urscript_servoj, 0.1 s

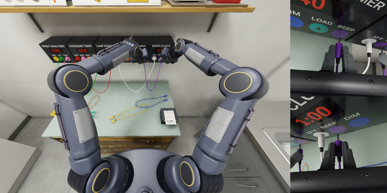R joints -1 36 16 63 -12 43 20, 700 -115 370, 62 39 -68, 0 -87 -50, 12. L joints -18 41 10 62 -33 40 42, 697 10 374, 68 -27 -68, 0 -93 37, 12. Torso joints 570. Base. Head 0 50. Camera 51 -1 740, 64 0 -77, 0 -100 0
servoj([-0.0102, 0.6353, 0.2834, 1.0975, -0.2151, 0.7450, 0.3468]) # right
rq_move(227) # right
servoj([-0.3166, 0.7152, 0.1688, 1.0828, -0.5727, 0.7065, 0.7341]) # left
rq_move(227) # left
set_torso([0.570])
set_base([0.000, 0.000, 0.0000])
set_head([0.0000, 0.8711])

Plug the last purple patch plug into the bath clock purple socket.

servoj([-0.0176, 0.6752, 0.2813, 1.0311, -0.2170, 0.7708, 0.3388]) # right
rq_move(255) # right
servoj([-0.3091, 0.7530, 0.1778, 1.0182, -0.5644, 0.7277, 0.7072]) # left
rq_move(255) # left
set_base([0.000, 0.000, 0.0001])
